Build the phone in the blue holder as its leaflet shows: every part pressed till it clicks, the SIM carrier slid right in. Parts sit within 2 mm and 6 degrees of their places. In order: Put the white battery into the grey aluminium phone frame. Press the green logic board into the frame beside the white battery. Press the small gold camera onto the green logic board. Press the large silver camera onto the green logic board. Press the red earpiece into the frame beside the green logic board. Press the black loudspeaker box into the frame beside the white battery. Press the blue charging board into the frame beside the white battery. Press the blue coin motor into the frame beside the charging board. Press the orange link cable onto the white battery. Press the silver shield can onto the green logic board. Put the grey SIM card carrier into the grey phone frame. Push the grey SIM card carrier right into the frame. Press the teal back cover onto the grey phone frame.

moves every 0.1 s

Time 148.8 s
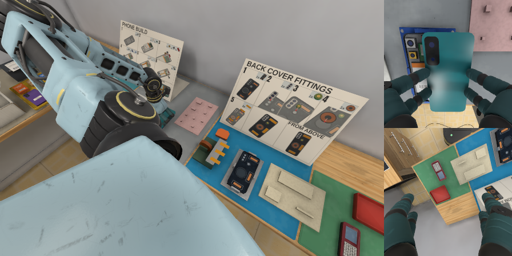C555 R627574263500600500446500584112t519434631i519566631m481566631r481434631e603534192 L463644362500600500584500446054t519535618i519465618m481465618r481535618e423533328 E558555

L501499498
hold
hold
hold
L491501504
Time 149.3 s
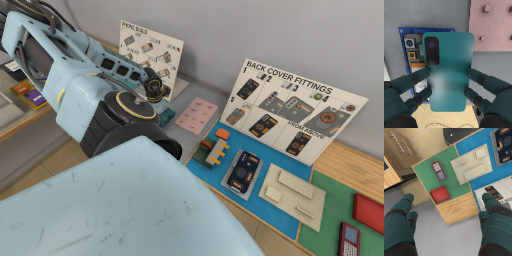C555 R627574263500600500446500584112t519434631i519566631m481566631r481434631e603534192 L464644362500600500584500446054t519535618i519465618m481465618r481535618e423533328 E558555

L483503509
L479504512
L481505511
L485505509
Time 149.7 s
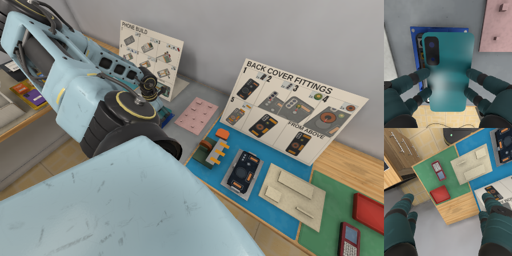C555 R627574263500600500446500584112t519434631i519566631m481566631r481434631e603534192 L458645366501600500584499446054t519535618i519465618m481465618r481535618e423533327 E558555

L489504506
L494504503
L497504501
L499504499
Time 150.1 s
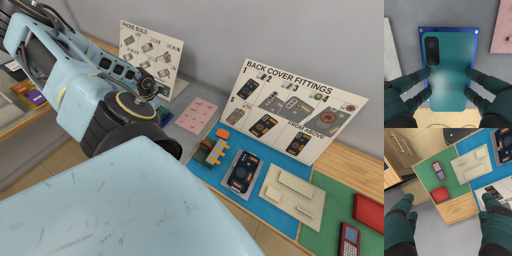C555 R627574263500600500446500584112t519434631i519566631m481566631r481434631e603534192 L455647368500600500584500446054t519535618i519465618m481465618r481535618e423534328 E558555

L500504499
L500505499
L500507499
L500508498
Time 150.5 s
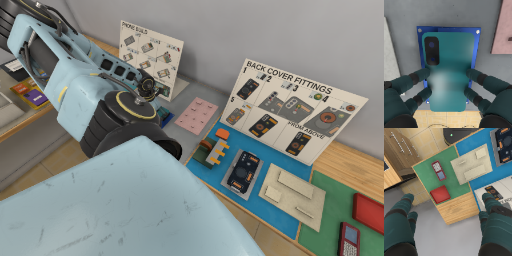C555 R627574263500600500446500584112t519434631i519566631m481566631r481434631e603534193 L455649368500600500584500446054t519535618i519465618m481465618r481535618e424535329 E558555

L499510499
L499511499
L499512499
L499513499
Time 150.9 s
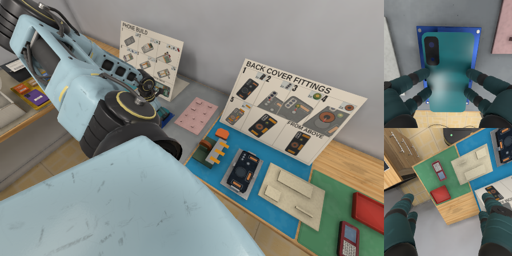C555 R627574264500600500446500584112t519434631i519566631m481566631r481434631e603534194 L455649369500600501584500446054t519535618i519465618m481465618r481535617e424535331 E558555

L499512499
L499508499
L499503499
L499501499
L500500499
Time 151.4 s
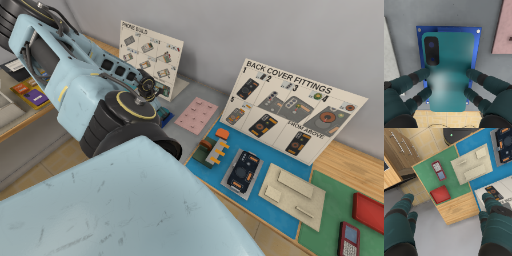C555 R627574264500600500446500584112t519434631i519566631m481566631r481434631e603534193 L455649368500600500584500446054t519535618i519465618m481465618r481535618e424535330 E558555

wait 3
Lt500496499i500506499m500506499r500494499
Lt500499500i500502500m500502500r500498500
L500499499t500502501i500498501m500498501r500502501
L500495499t500502502i500498502m500498502r500503502e496500496
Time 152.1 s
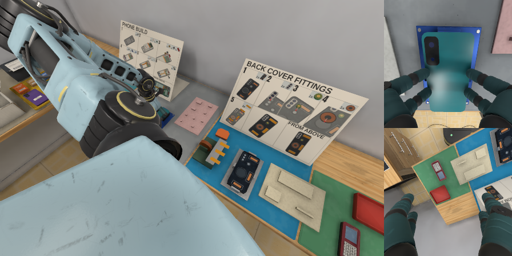C555 R627574263500600500446500584112t519434631i519566631m481566631r481434631e603534192 L455649368500600500584500446054t519535618i519465618m481465618r481535618e424535329 E558555

L500488499t500502501r500502501
L501477498t500504506i500495508m500495508r500505508
L504466496t500511512i500489512m500489512r500511512
L511457493
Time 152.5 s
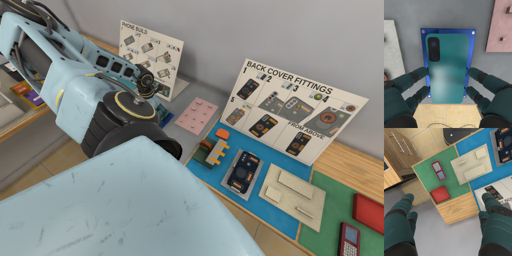C555 R627574263500600500446500584112t519434631i519566631m481566631r481434631e603534192 L456642367500600500584500446066t519541625i519459625m481459625r481541625e422532325 E558555

L519454489
L524461487
L524471487
L519481490
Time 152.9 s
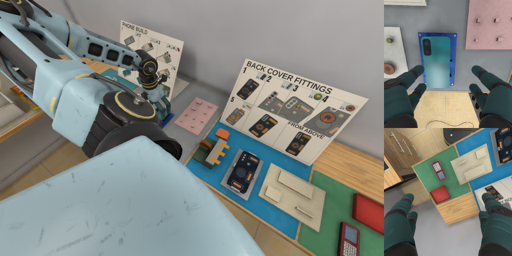C555 R627574263500600500446500584112t519434631i519566631m481566631r481434631e603534192 L463628364500600500584500446080t519548631i519452631m481452631r481548631e420526320 E558555

L512489493
L506494496e498503499
hold
hold
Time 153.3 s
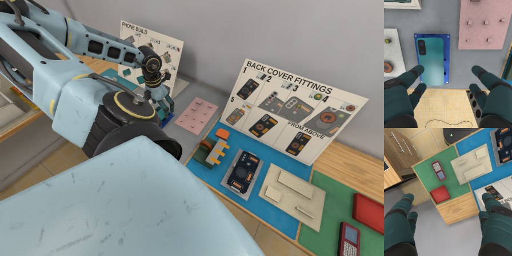C555 R627574263500600500446500584112t519434631i519566631m481566631r481434631e603534192 L466625363500600500584500446080t519548631i519452631m481452631r481548631e420526319 E558555

hold
hold
hold
hold
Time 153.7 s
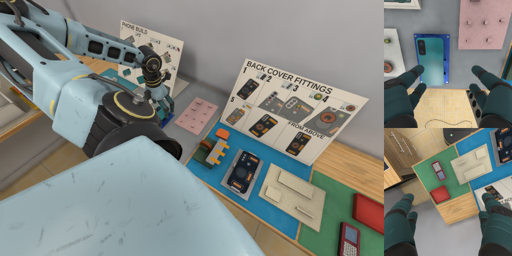C555 R627574263500600500446500584112t519434631i519566631m481566631r481434631e603534192 L466625363500600500584500446080t519548631i519452631m481452631r481548631e420526319 E558555

hold
hold
hold
hold
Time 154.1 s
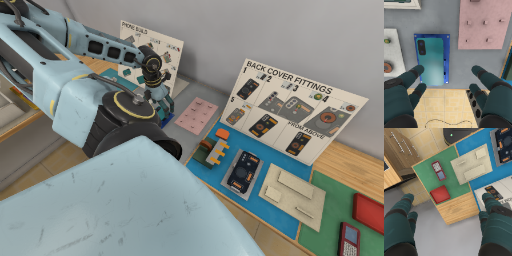C555 R627574263500600500446500584112t519434631i519566631m481566631r481434631e603534192 L466625363500600500584500446080t519548631i519452631m481452631r481548631e420526319 E558555

done
